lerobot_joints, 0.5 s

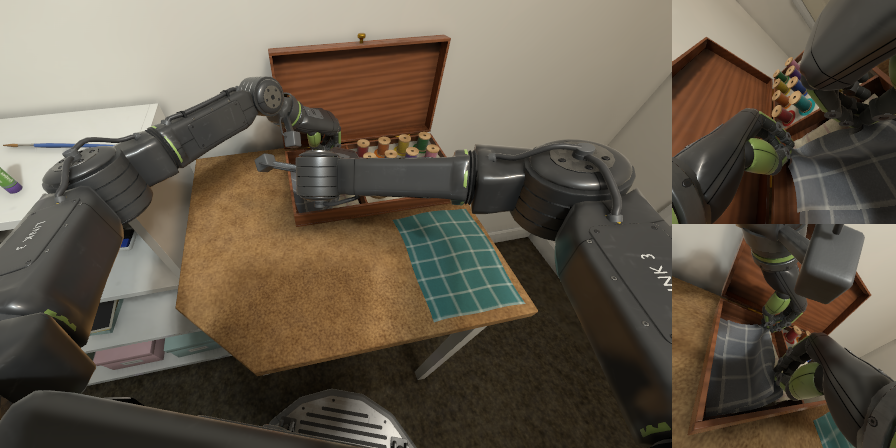R joints 87 0 -101 85 -144 85 -79, 554 79 63, 24 -3 -97, 96 -14 24, 0, tips 18 43 122, 23 54 125, 6 46 125, -13 47 122, -28 49 109. L joints 76 29 -75 61 93 -47 -37, 666 122 60, 19 -4 -98, -53 84 -14, 0, tips 17 -48 120, 24 -56 126, 5 -38 121, -13 -47 122, -27 -49 109. Torso joints 332. Base. Head 9 52. Camera 98 13 514, 61 9 -79, 15 -99 0
{"right_j1.pos": 86.6, "right_j2.pos": 0.3, "right_j3.pos": -101.1, "right_j4.pos": 84.6, "right_j5.pos": -143.7, "right_j6.pos": 84.8, "right_j7.pos": -79.0, "right_grip.pos": 0, "right_thumb_x.pos": 17.8, "right_thumb_y.pos": 43.3, "right_thumb_z.pos": 122.0, "right_index_x.pos": 22.9, "right_index_y.pos": 54.1, "right_index_z.pos": 125.3, "right_middle_x.pos": 6.5, "right_middle_y.pos": 46.1, "right_middle_z.pos": 125.5, "right_ring_x.pos": -12.7, "right_ring_y.pos": 47.4, "right_ring_z.pos": 121.9, "right_little_x.pos": -28.0, "right_little_y.pos": 49.3, "right_little_z.pos": 109.4, "left_j1.pos": 75.7, "left_j2.pos": 28.9, "left_j3.pos": -75.4, "left_j4.pos": 60.9, "left_j5.pos": 93.0, "left_j6.pos": -47.5, "left_j7.pos": -36.6, "left_grip.pos": 0, "left_thumb_x.pos": 17.5, "left_thumb_y.pos": -48.0, "left_thumb_z.pos": 120.4, "left_index_x.pos": 24.5, "left_index_y.pos": -55.9, "left_index_z.pos": 125.6, "left_middle_x.pos": 5.1, "left_middle_y.pos": -38.1, "left_middle_z.pos": 120.6, "left_ring_x.pos": -12.6, "left_ring_y.pos": -47.1, "left_ring_z.pos": 121.9, "left_little_x.pos": -27.4, "left_little_y.pos": -48.6, "left_little_z.pos": 109.2, "t1.pos": 332.3, "forward.pos": 0.0, "left.pos": 0.0, "turn_left.pos": 0.0, "pan.pos": 8.7, "tilt.pos": 51.7}

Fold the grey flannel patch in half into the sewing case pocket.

{"right_j1.pos": 88.4, "right_j2.pos": -1.6, "right_j3.pos": -99.5, "right_j4.pos": 83.8, "right_j5.pos": -141.7, "right_j6.pos": 86.4, "right_j7.pos": -80.0, "right_grip.pos": 0, "right_thumb_x.pos": 19.0, "right_thumb_y.pos": 66.2, "right_thumb_z.pos": 110.5, "right_index_x.pos": 20.1, "right_index_y.pos": 37.9, "right_index_z.pos": 118.2, "right_middle_x.pos": 4.9, "right_middle_y.pos": 38.0, "right_middle_z.pos": 120.6, "right_ring_x.pos": -12.7, "right_ring_y.pos": 47.6, "right_ring_z.pos": 121.9, "right_little_x.pos": -27.4, "right_little_y.pos": 49.6, "right_little_z.pos": 109.4, "left_j1.pos": 77.1, "left_j2.pos": 31.5, "left_j3.pos": -74.4, "left_j4.pos": 63.4, "left_j5.pos": 93.5, "left_j6.pos": -49.9, "left_j7.pos": -36.0, "left_grip.pos": 0, "left_thumb_x.pos": 18.8, "left_thumb_y.pos": -66.0, "left_thumb_z.pos": 110.1, "left_index_x.pos": 20.0, "left_index_y.pos": -38.2, "left_index_z.pos": 117.6, "left_middle_x.pos": 5.3, "left_middle_y.pos": -38.4, "left_middle_z.pos": 120.4, "left_ring_x.pos": -12.6, "left_ring_y.pos": -47.0, "left_ring_z.pos": 121.9, "left_little_x.pos": -27.3, "left_little_y.pos": -48.5, "left_little_z.pos": 109.2, "t1.pos": 332.3, "forward.pos": 0.0, "left.pos": 0.0, "turn_left.pos": 0.0, "pan.pos": 8.6, "tilt.pos": 51.6}
